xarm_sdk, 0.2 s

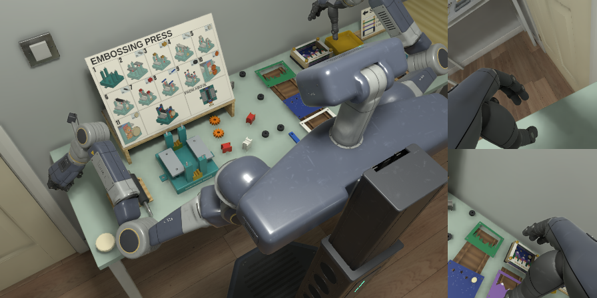R 479 -349 334, 0 0 -100, 100 0 0, 96, tips 15 -12 123, 21 106 124, 4 106 125, -13 107 122, -28 104 102. L 525 546 93, 18 0 -98, 0 -100 0, 41, tips 15 -19 124, 23 -75 125, 6 -75 126, -9 -40 66, -21 -39 60. Base. Camera -264 470 1124, 50 -30 -81, -52 -86 0
right.set_servo_cartesian([478.5, -349.3, 334.3, -179.9, 0.0, 90.0])
right.set_gripper_position(850)
right.move_thumb(14.9, -12.0, 123.1)
right.move_index(21.1, 105.6, 124.2)
right.move_middle(3.9, 106.3, 125.3)
right.move_ring(-12.5, 106.7, 121.6)
right.move_little(-28.1, 104.4, 102.2)
left.set_servo_cartesian([525.3, 545.6, 92.5, 179.8, -10.3, 0.3])
left.set_gripper_position(367)
left.move_thumb(14.8, -18.7, 124.2)
left.move_index(23.4, -74.8, 125.1)
left.move_middle(6.5, -75.3, 125.5)
left.move_ring(-9.4, -40.1, 66.3)
left.move_little(-21.1, -39.2, 59.6)
base.move(0.0, 0.0, 0.0)

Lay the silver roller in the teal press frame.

right.set_servo_cartesian([479.2, -348.9, 334.1, -180.0, 0.0, 90.0])
left.set_servo_cartesian([523.9, 543.6, 91.7, 180.1, -9.8, -3.2])
left.set_gripper_position(371)
left.move_thumb(15.0, -18.4, 124.2)
left.move_index(23.5, -74.9, 125.1)
left.move_middle(6.4, -75.4, 125.5)
left.move_ring(-9.5, -40.2, 65.7)
left.move_little(-21.3, -39.7, 59.1)
base.move(-0.2, -0.2, 0.0)
